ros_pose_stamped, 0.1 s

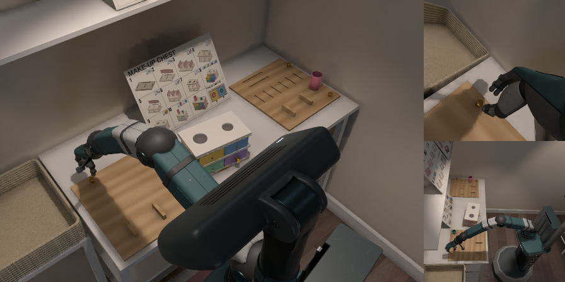R 779 -21 864, -1 0 -100, 100 -6 -1, 32, tips 15 23 125, 24 70 125, 7 70 125. Base. Camera -147 391 1980, 45 -52 -73, -75 -66 0
pose: {position: {x: 0.7786, y: -0.0215, z: 0.8642}, orientation: {x: -0.726, y: -0.687, z: 0.002, w: 0.004}}
gripper: {position: 0.0323}
thumb: {thumb_x: 0.0151, thumb_y: 0.0231, thumb_z: 0.1245}
index: {index_x: 0.0236, index_y: 0.0704, index_z: 0.1253}
middle: {middle_x: 0.0066, middle_y: 0.0702, middle_z: 0.1251}
base: {forward: 0.0000, left: 0.0000, turn_left: 0.000}

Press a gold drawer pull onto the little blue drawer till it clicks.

pose: {position: {x: 0.7803, y: -0.0201, z: 0.8611}, orientation: {x: -0.727, y: -0.687, z: 0.000, w: 0.001}}
thumb: {thumb_x: 0.0152, thumb_y: 0.0230, thumb_z: 0.1245}
base: {forward: 0.0001, left: 0.0000, turn_left: 0.000}
